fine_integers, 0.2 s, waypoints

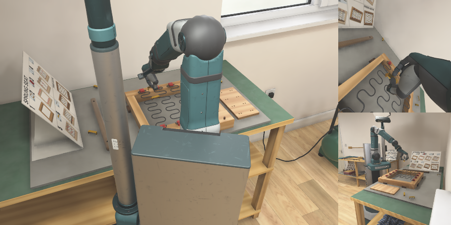R 440 211 194, 12 -7 -99, 80 60 5, 2, tips 17 31 107, 19 53 108, 6 44 69. Base. Camera -540 -33 830, 78 14 -61, 17 -99 -1
44019,21140,19438,13525,26845,-111,226,1736,3109,10652,1940,5282,10846,642,4387,6892,0,0,0

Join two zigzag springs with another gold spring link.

44641,18519,13684,14253,26417,-124,0,1735,3211,10556,1982,4991,10676,635,4381,6951,8,1,0
